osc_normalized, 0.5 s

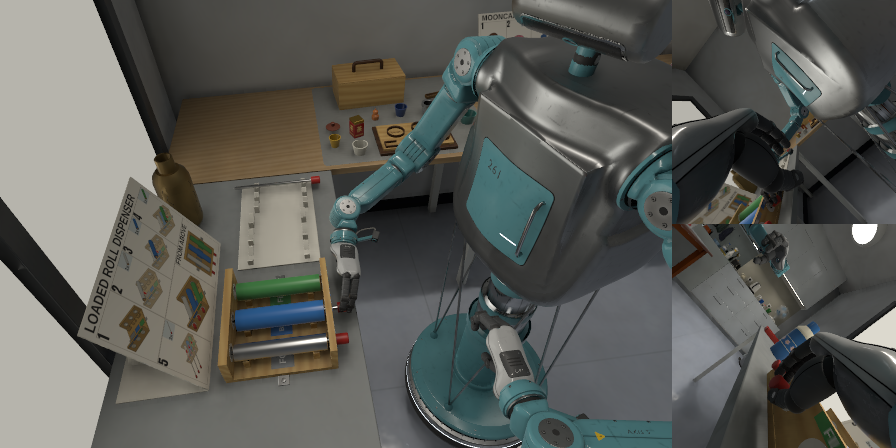R 450 -55 831, 34 49 -80, 21 79 57, 19, tips 15 29 124, 21 62 125, 4 63 125. L 286 199 963, -12 -61 -78, 20 76 -62, 38, tips 15 -21 125, 21 -73 125, 4 -73 125. Base. Camera 650 472 1660, -24 -66 -71, -93 37 -4

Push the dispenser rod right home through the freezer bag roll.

[0.089, -0.025, -0.005, 0.000, 0.000, 0.000, 0.64, -0.008, -0.089, 0.024, 0.004, 0.067, 0.020, -0.001, 0.031, 0.012, 0.000, 0.000, 0.000, 0.000, 0.000, 0.000, 0.21, 0.000, 0.000, 0.000, 0.000, 0.000, 0.000, 0.000, 0.000, 0.000, 0.000, 0.000, 0.000]
